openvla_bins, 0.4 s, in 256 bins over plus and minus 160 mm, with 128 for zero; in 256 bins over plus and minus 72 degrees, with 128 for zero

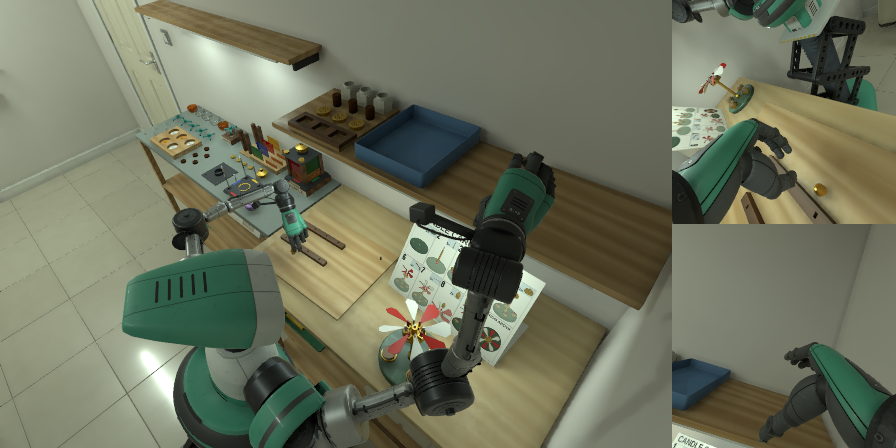R 262 -52 624, 23 -8 97, 51 -84 -19, 96, tips 15 -12 123, 21 106 124, 4 106 125, -13 107 122, -28 104 102. L -150 77 1432, 12 71 69, -35 -62 70, 25, tips 15 -27 124, 23 -67 126, 6 -67 125, -10 -40 66, -22 -39 60. Base. Camera 1133, -9 -71 -70

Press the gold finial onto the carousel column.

128 128 128 128 128 128 255 128 128 128 128 128 128 128 128 128 128 128 128 128 128 128 112 127 159 128 126 129 69 128 128 128 128 128 128 128 128 128 128 128 128 128 128 128 128 128 128
